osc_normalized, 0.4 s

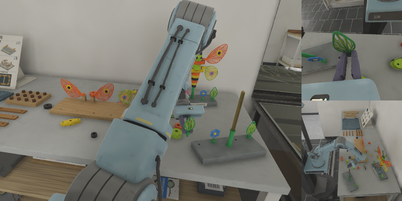R 441 -122 78, -83 -24 -51, -29 96 1, 12. Base. Camera -126 -80 464, 88 13 -45, 16 -99 4

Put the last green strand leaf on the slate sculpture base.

[0.022, -0.225, -0.117, -0.040, 0.120, 0.121, 0.68, 0.000, 0.000, 0.000]
